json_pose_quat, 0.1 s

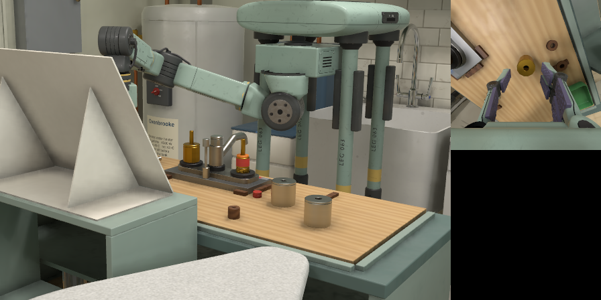R 707 -164 92, 0 0 -100, 83 -56 0, 57. Camera 1732 893 412, -79 -57 -22, -59 81 2
{"arm": {"position": [0.707, -0.164, 0.092], "rotation": [0.000, -0.883, -0.470, -0.001], "gripper": 0.057}}

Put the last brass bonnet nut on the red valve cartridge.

{"arm": {"position": [0.707, -0.163, 0.089]}}
